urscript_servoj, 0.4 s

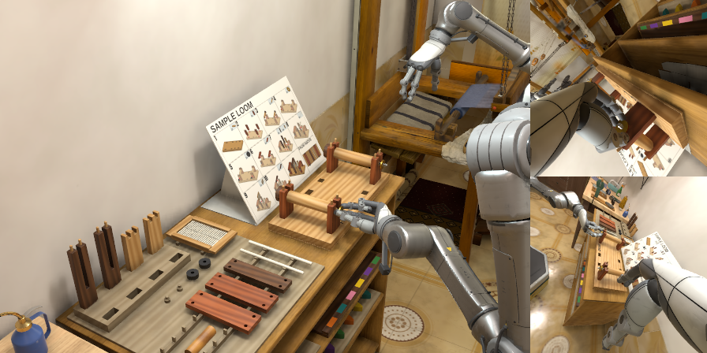R joints 50 48 -22 96 94 -93 -40, 649 -247 998, 0 -1 -100, 7 100 -1, 100, tips 9 -6 134, 26 109 136, 6 111 135, -10 43 72. L joints -25 7 -26 127 -15 -23 -89, 484 205 841, 93 38 -2, -36 89 26, 21, tips 15 -31 134, 26 -69 136, 7 -68 135, -11 -46 61. Torso joints 708. Base. Camera -424 1069 1678, 71 -49 -51, -58 -81 -2
servoj([0.8689, 0.8422, -0.3757, 1.6681, 1.6347, -1.6268, -0.6919]) # right
rq_move(9) # right
set_thumb([0.009, -0.006, 0.134]) # right
set_index([0.026, 0.109, 0.136]) # right
set_middle([0.006, 0.111, 0.135]) # right
set_ring([-0.010, 0.043, 0.072]) # right
servoj([-0.4385, 0.1308, -0.4514, 2.2249, -0.2653, -0.3959, -1.5549]) # left
rq_move(204) # left
set_thumb([0.015, -0.031, 0.134]) # left
set_index([0.026, -0.069, 0.136]) # left
set_middle([0.007, -0.068, 0.135]) # left
set_ring([-0.011, -0.046, 0.061]) # left
set_torso([0.708])
set_base([0.000, 0.000, 0.0000])

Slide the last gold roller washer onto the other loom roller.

servoj([0.9733, 0.6754, -0.5046, 1.6151, 1.5896, -1.6450, -0.7556]) # right
rq_move(78) # right
set_thumb([0.012, 0.010, 0.134]) # right
set_index([0.026, 0.097, 0.135]) # right
set_middle([0.006, 0.094, 0.135]) # right
set_ring([-0.010, 0.043, 0.071]) # right
servoj([-0.4424, 0.1300, -0.4537, 2.2272, -0.2679, -0.3947, -1.5556]) # left
rq_move(196) # left
set_thumb([0.015, -0.030, 0.134]) # left
set_index([0.026, -0.071, 0.136]) # left
set_middle([0.007, -0.070, 0.136]) # left
set_base([0.000, 0.000, -0.0003])
